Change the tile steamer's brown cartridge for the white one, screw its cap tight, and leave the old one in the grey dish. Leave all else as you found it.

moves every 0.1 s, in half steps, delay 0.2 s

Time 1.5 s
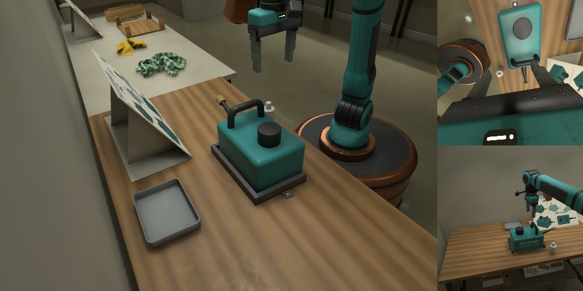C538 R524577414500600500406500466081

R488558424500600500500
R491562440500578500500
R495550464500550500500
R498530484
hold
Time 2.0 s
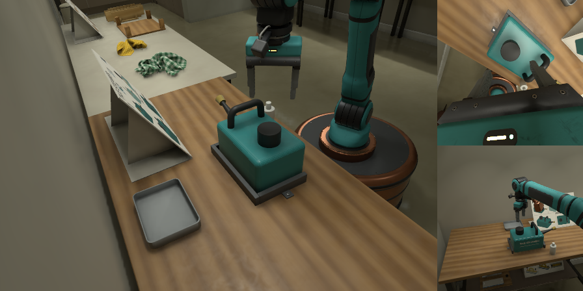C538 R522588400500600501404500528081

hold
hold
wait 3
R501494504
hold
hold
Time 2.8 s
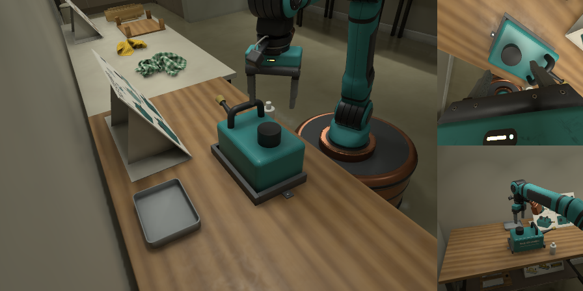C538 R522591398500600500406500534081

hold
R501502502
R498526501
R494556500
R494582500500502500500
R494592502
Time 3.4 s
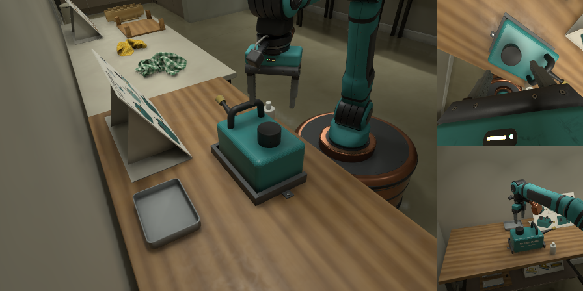C538 R522593399500600500406500534081

R496586501
R499572503
R501546502
hold
hold
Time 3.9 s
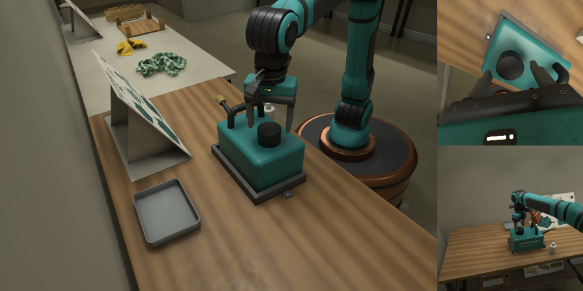C538 R520609398500600500406500535081

hold
hold
R501498502500500500460
R498498501500492500460
R498496501500456500460
R501496502500412500490
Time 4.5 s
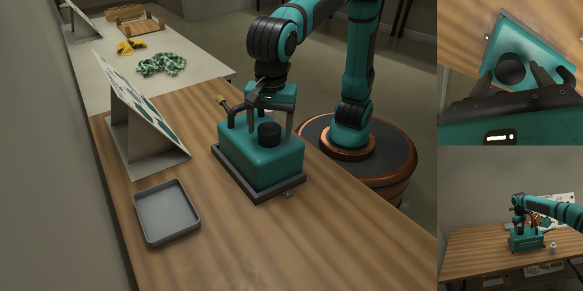C538 R521612398500600500406500535061

R501496502500378500490
R500494502500364500490
R500494502500360500500
R500494502500360500500
R501494503500360500500
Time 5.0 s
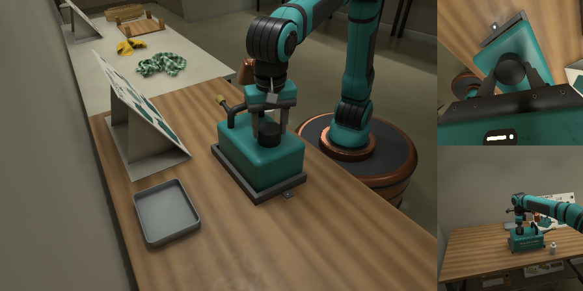C538 R520612398500600500402500478058

R502492501500360500500
R501492501500360500500
R501492502500360500500
R501492502500362500500
R502492502500362500500
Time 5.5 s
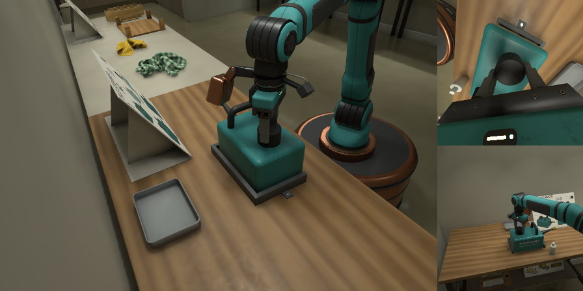C538 R520612398500600500466500406058

R502492502500362500500
R501492502500360500500
R501492503500360500500
R502494504500360500500
R501494504500360500500
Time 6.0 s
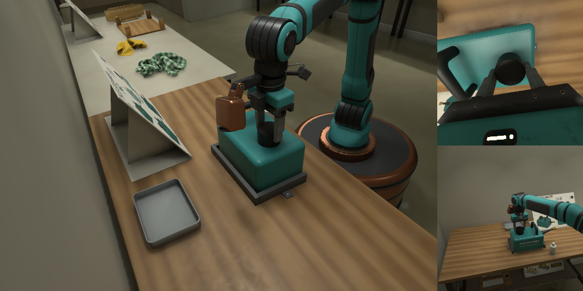C538 R520612398500600500560500420058

R500494504500360500500
R501494504500360500500
R500494504500360500500
R500494504500362500500
R499494504500362500500
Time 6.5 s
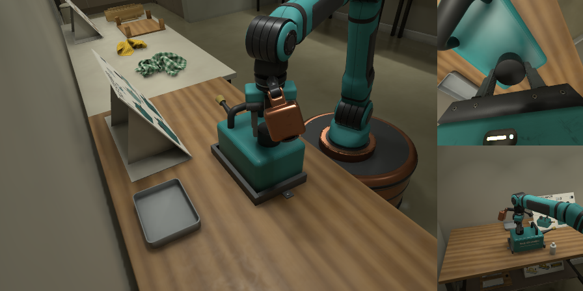C538 R521612398500600500600500507058

R500494504499360502500
R499494504499360502500
R498492504498360501500
R499492503498362501500
R499492503498360501500
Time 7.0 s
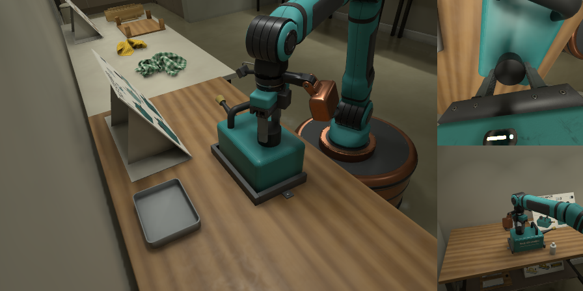C538 R521611398500600500548500588058

R498494502498368500500
R498494502498404500500
hold
R499494502
hold
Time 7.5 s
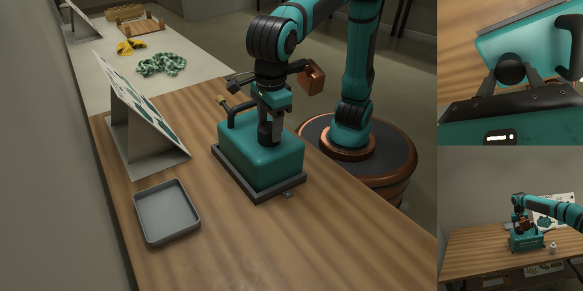C538 R521611398500600500454500589058

hold
hold
R501498503500500500500
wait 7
R499496502500502500512
R499496502500510500500
R499496502499548502500
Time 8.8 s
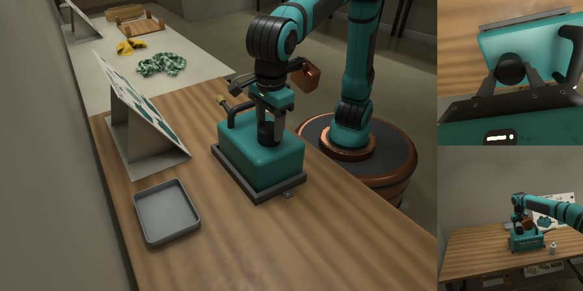C538 R521611398500600500450500587058

R501498503499590502500
R501498503498620499500
R501498503498634499500
R500498502498638500500
R500498502500640500500
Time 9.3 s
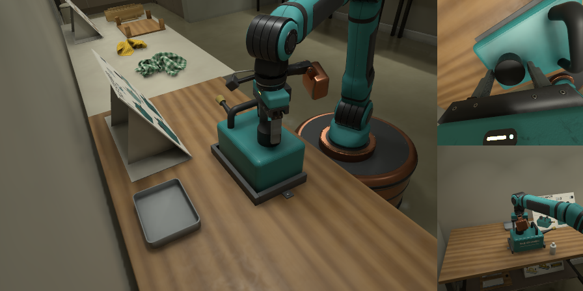C538 R520611398500600500497500600070

R501498502500640500500
R501498502500638500500
R501498502498638501500
R502496501497638500500
R501496503498638499500
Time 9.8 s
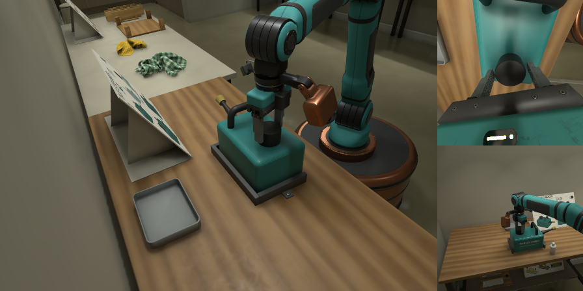C538 R520611398500600501576500564070

R501496503498640499500
R502498502500640500500
R502498502500640500500
R501498502500638500500
R501498502500638500500
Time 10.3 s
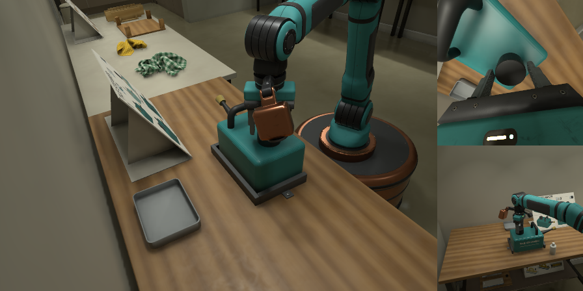C538 R520611398501600500596499471070

R501498502501638502500
R502496501502638501500
R501496503500638500500
R501496502500640500500
R502498502500640500500
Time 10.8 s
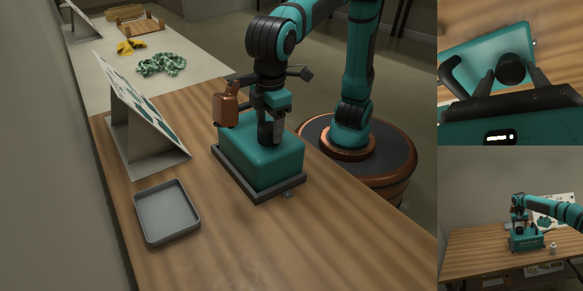C538 R520611398500600500519500402070

R500498502500640500500
R501498502500638500500
R501498502500638500500
R501498502502638499500
R502498501501638498500
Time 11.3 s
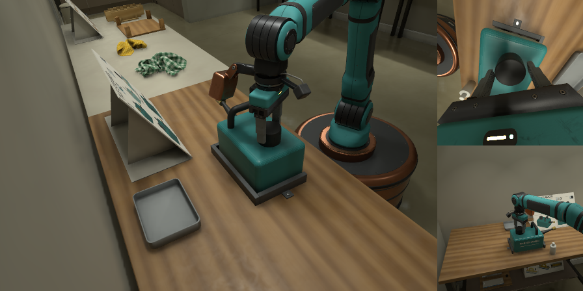C538 R520611398500600499435499424070

R499498502501640498500
R501496502500632500500
R500496502500596500500
hold
R501498502
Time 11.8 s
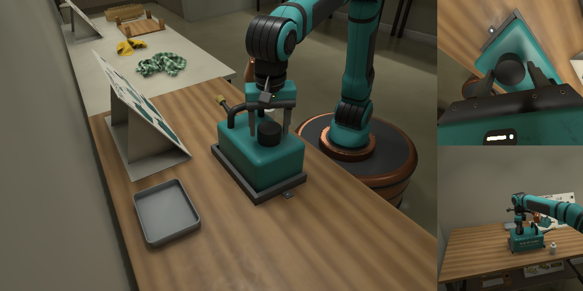C538 R520611398500600500401500513070

R501498502499504498476
hold
R501498502500500500500
hold
R501498502500492500500
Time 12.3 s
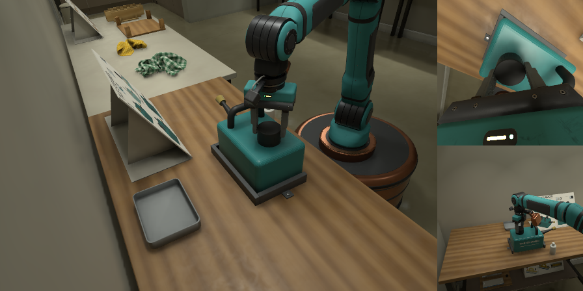C538 R520611398500600500406500535058

R501496502500456500500
R501496502500412500500
R501496502500380500500
R500494502500366500500
R500494502500362500500
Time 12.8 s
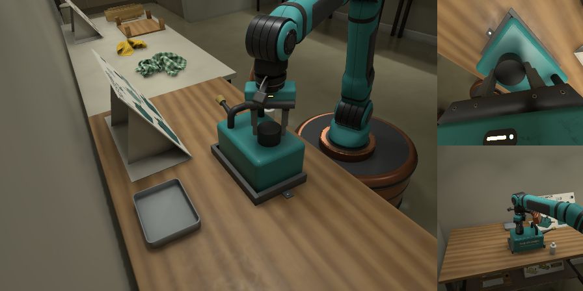C538 R520611398500600500400500506058

R502494502500362500500
R501492503500360500500
R500492503499360502500
R501492501499360501500
R501492502498362501500
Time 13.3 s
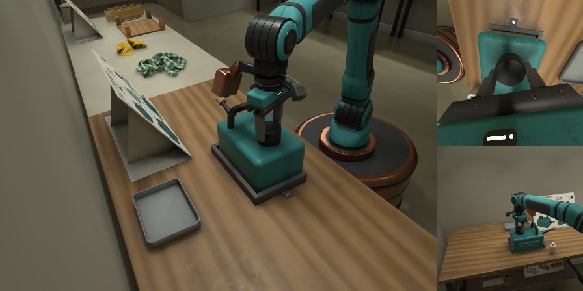C538 R520611398500600500448500415058

R501492504500362500500
R501492504500360500500
R502492504500360500500
R501492502500360500500
R501492503500360500500
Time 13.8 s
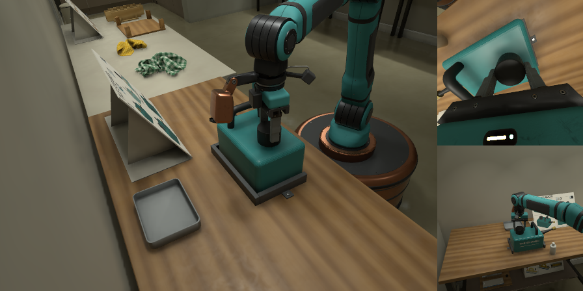C538 R520611398500600500543500410058

R502492504500360500500
R501492504500360500500
R502492503500362500500
R501492504500362500500
R501492504500360500500
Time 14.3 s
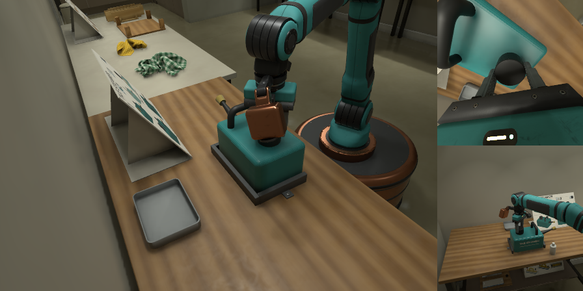C538 R520611398500600500599500487058

R500492504500360500500
R501492504500360500500
R500492504500360500500
R500492503500360500500
R500492503500362500500
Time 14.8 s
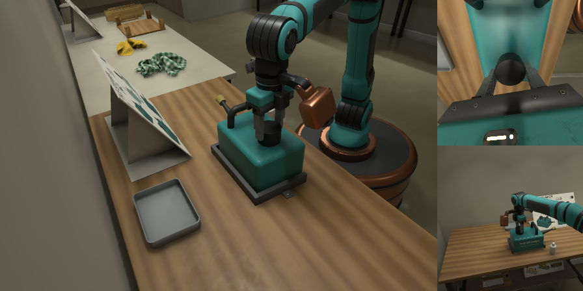C538 R521611398500600500572500570058

R499492503500362500500
R499492504500362500500
R500492504500368500500
R500492504500404500500
R499494502500446500500
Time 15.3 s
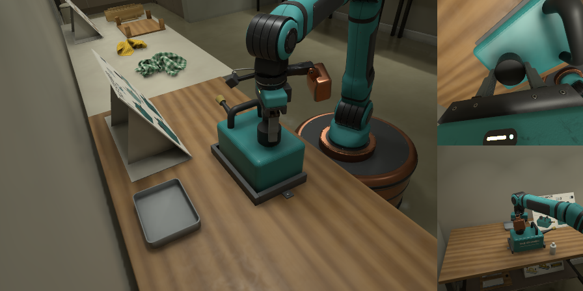C538 R521611398500600500481500598058

hold
hold
hold
hold
R501498503
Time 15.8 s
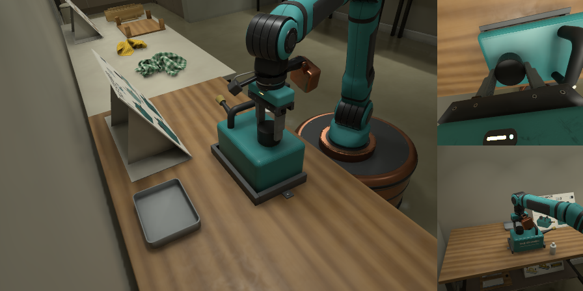C538 R521611398500600500450500587058

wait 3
R501496503500502500512
R499496502500512500500
R499496502500548500500
R501498503500590500500
R501498503500620500500
R501498503500634500500
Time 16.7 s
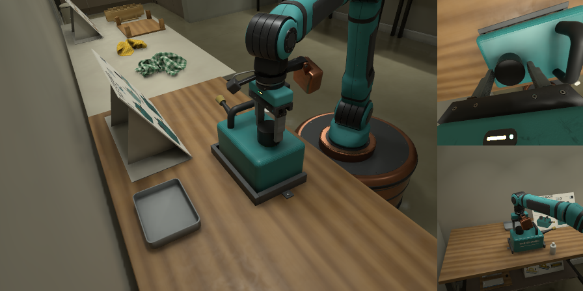C538 R520610398500600500463500593070

R500498502498638500500
R500498502498640500500
R501498502498640501500
R501498502500640500500
R501498502500638500500
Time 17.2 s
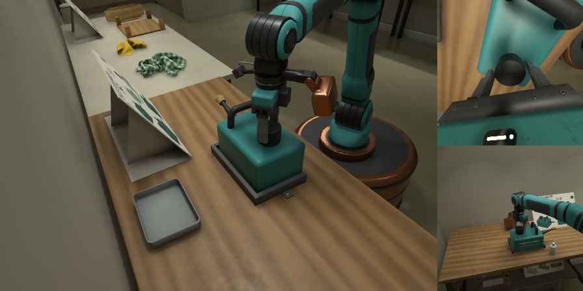C538 R520611398500600500554500584070

R502498501498638499500
R501498503497638501500
R501496503497640501500
R502496502500640500500
R502496502500638500500
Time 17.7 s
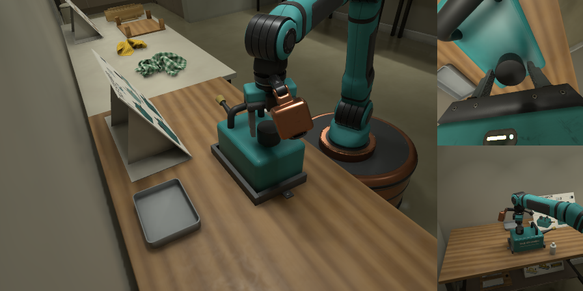C538 R520611398500600500600500491070

R501498502500638500500
R501498502500638500500
R501498502500640500500
R502498501500640500500
R501498503502638501500
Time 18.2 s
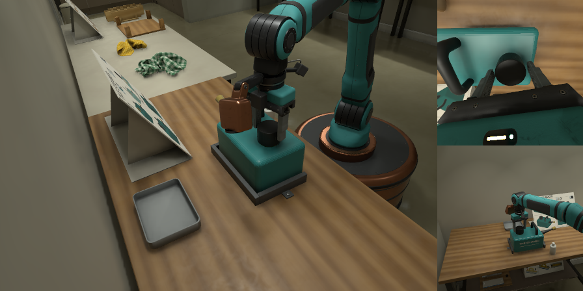C538 R520611398501600500555499417070

R501496502502638501500
R502496502500638500500
R500496502500640500500
R501498502500640500500
R501498502500638500500
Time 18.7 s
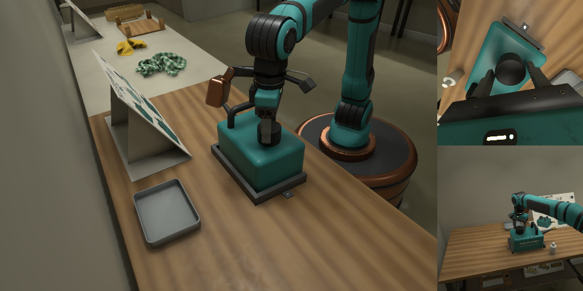C538 R520611398500600500460500408070

R501498502502638499500
R502498501501638498500
R501498503501638498500
R499498502500632500500
R500496502500596500500
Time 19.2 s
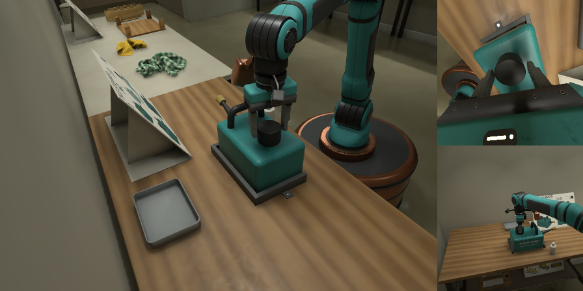C538 R520611398500600500401500483070

hold
hold
R501498502500504500476
hold
hold
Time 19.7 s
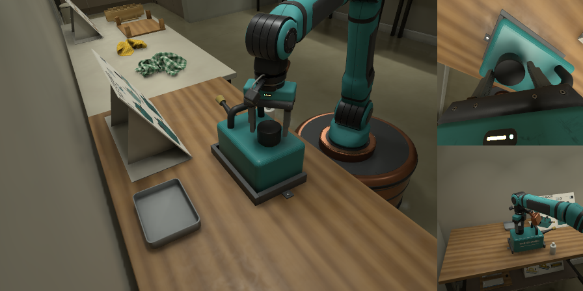C538 R520611398500600500406500535064

hold
R501498502500492500500
R501496502500456500500
R501496502500412500500
R501496502500380500500
R500494502500366500500
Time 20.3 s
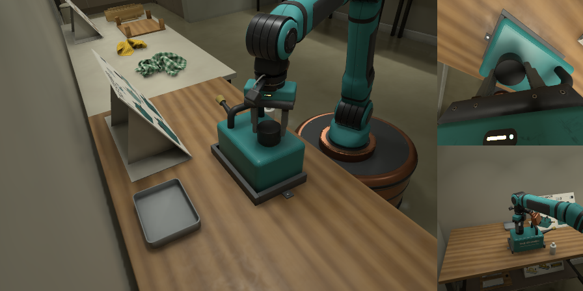C538 R520611398500600500404500529058

R500494502500362500500
R502494502500362500500
R501494503500362500500
R500494503500360500500
R500492503500360500500
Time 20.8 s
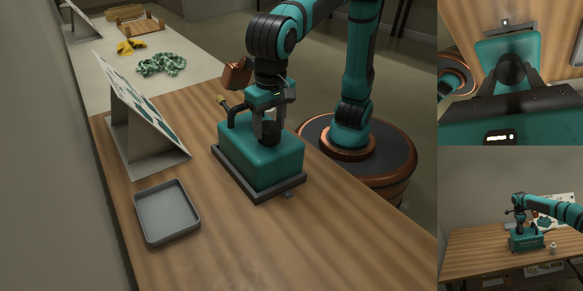C538 R520611398500600500419500442058

R500492504500360500500
R501494504500360500500
R501494504500360500500
R502494504500360500500
R501494502500362500500
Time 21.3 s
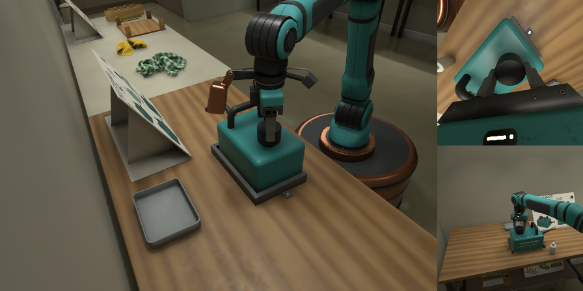C538 R520610398500600500505500400058

R501494503500362500500
R500494503500362500500
R500494503500360500500
R500494504498360501500
R501494504498360501500
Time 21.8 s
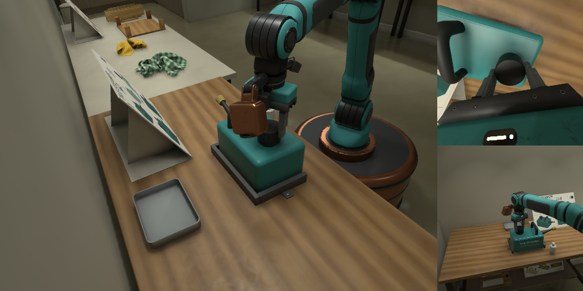C538 R520610398500600500586500449058

R501494504500360500500
R500494504500360500500
R501494504500360500500
R501494503500360500500
R500494503500362500500
